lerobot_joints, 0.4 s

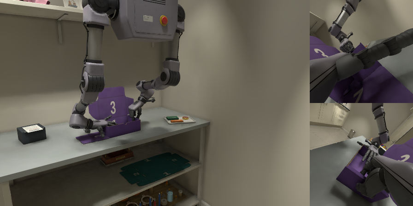R joints -12 -9 92 34 -85 -99, 272 -90 54, 0 10 -100, -6 99 10, 0, tips 15 36 123, 21 55 124, 5 45 63, -12 43 56, -28 40 51. L joints -3 5 60 75 -77 -124, 267 103 -6, 8 -47 -88, 1 88 -48, 96, tips 122 -1 32, 28 -127 113, 5 -132 118, -18 -127 112, -48 -137 54. Torso joints 678. Base. Camera -894 579 461, 79 -57 -21, -58 -81 0
{"right_j1.pos": -11.7, "right_j2.pos": -8.9, "right_j3.pos": 91.9, "right_j4.pos": 33.9, "right_j5.pos": -85.1, "right_j6.pos": -99.3, "right_grip.pos": 0, "right_thumb_x.pos": 15.1, "right_thumb_y.pos": 36.4, "right_thumb_z.pos": 123.0, "right_index_x.pos": 21.1, "right_index_y.pos": 54.8, "right_index_z.pos": 124.0, "right_middle_x.pos": 5.0, "right_middle_y.pos": 45.1, "right_middle_z.pos": 62.6, "right_ring_x.pos": -11.8, "right_ring_y.pos": 43.2, "right_ring_z.pos": 55.7, "right_little_x.pos": -27.8, "right_little_y.pos": 40.2, "right_little_z.pos": 50.8, "left_j1.pos": -2.7, "left_j2.pos": 4.9, "left_j3.pos": 60.1, "left_j4.pos": 75.1, "left_j5.pos": -76.6, "left_j6.pos": -124.1, "left_grip.pos": 100, "left_thumb_x.pos": 122.1, "left_thumb_y.pos": -1.1, "left_thumb_z.pos": 32.1, "left_index_x.pos": 28.3, "left_index_y.pos": -126.8, "left_index_z.pos": 113.1, "left_middle_x.pos": 5.0, "left_middle_y.pos": -131.6, "left_middle_z.pos": 118.4, "left_ring_x.pos": -18.2, "left_ring_y.pos": -127.2, "left_ring_z.pos": 112.4, "left_little_x.pos": -47.9, "left_little_y.pos": -136.6, "left_little_z.pos": 53.6, "t1.pos": 678.3, "forward.pos": 0.0, "left.pos": 0.0, "turn_left.pos": 0.0}

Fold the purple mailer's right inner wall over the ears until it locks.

{"right_j1.pos": -11.5, "right_j2.pos": -8.9, "right_j3.pos": 90.4, "right_j4.pos": 34.3, "right_j5.pos": -84.2, "right_j6.pos": -100.0, "right_grip.pos": 0, "right_thumb_x.pos": 16.0, "right_thumb_y.pos": 48.7, "right_thumb_z.pos": 119.1, "right_index_x.pos": 20.1, "right_index_y.pos": 44.2, "right_index_z.pos": 120.1, "right_middle_x.pos": 5.0, "right_middle_y.pos": 45.1, "right_middle_z.pos": 62.5, "right_ring_x.pos": -11.6, "right_ring_y.pos": 43.3, "right_ring_z.pos": 55.6, "right_little_x.pos": -27.6, "right_little_y.pos": 40.3, "right_little_z.pos": 50.7, "left_j1.pos": -2.2, "left_j2.pos": 5.1, "left_j3.pos": 57.8, "left_j4.pos": 76.0, "left_j5.pos": -76.4, "left_j6.pos": -126.0, "left_grip.pos": 100, "left_thumb_x.pos": 122.0, "left_thumb_y.pos": -0.5, "left_thumb_z.pos": 31.8, "left_index_x.pos": 27.9, "left_index_y.pos": -126.6, "left_index_z.pos": 113.0, "left_middle_x.pos": 5.0, "left_middle_y.pos": -132.4, "left_middle_z.pos": 118.3, "left_ring_x.pos": -17.8, "left_ring_y.pos": -127.1, "left_ring_z.pos": 112.5, "left_little_x.pos": -47.7, "left_little_y.pos": -136.8, "left_little_z.pos": 53.8, "t1.pos": 677.3, "forward.pos": 0.0, "left.pos": 0.2, "turn_left.pos": 0.0}
